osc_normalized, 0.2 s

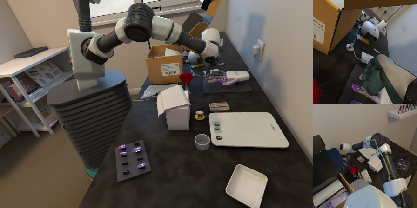R 574 -424 804, 3 -4 -100, 67 74 -2, 0, tips 18 38 106, 19 53 108, 7 43 68, -10 41 61, -22 40 55. Base. Camera -5 -1057 1195, 31 78 -55, 87 -46 -16

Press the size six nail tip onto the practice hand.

[0.000, 0.000, 0.000, 0.000, 0.000, 0.000, 0.95, -0.002, -0.032, 0.004, -0.006, 0.041, 0.000, 0.000, 0.000, 0.006, 0.000, 0.000, 0.000, 0.000, 0.000, 0.000, 0.000, 0.000, 0.000]
